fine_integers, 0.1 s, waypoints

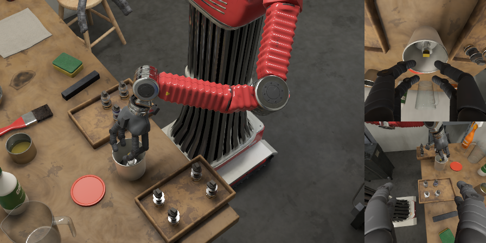R 463 -48 302, 6 73 -68, 100 -8 0, 126, tips 18 -74 147, 18 74 147, -18 74 147, -18 -74 147. L 624 275 121, 42 5 -91, -12 99 0, 37, tips 19 26 147, 18 -27 147, -18 -20 146, -18 23 146. Camera 918 908 1200, -37 -46 -81, -79 61 1
46281,-4782,30249,-18086,-16720,-7928,12610,1843,-7382,14668,1842,7363,14674,-1842,7363,14674,-1842,-7363,14674,62411,27512,12109,-1630,27013,401,3667,1866,2570,14667,1842,-2697,14679,-1842,-1984,14639,-1842,2316,14632

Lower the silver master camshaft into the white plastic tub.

46212,-4769,30283,-18087,-16729,-7940,12610,1842,-7381,14669,1842,7362,14675,-1842,7362,14675,-1842,-7362,14675,61767,27499,14222,-1669,27176,352,4222,1859,3070,14675,1842,-2934,14665,-1842,-2769,14714,-1842,2812,14707
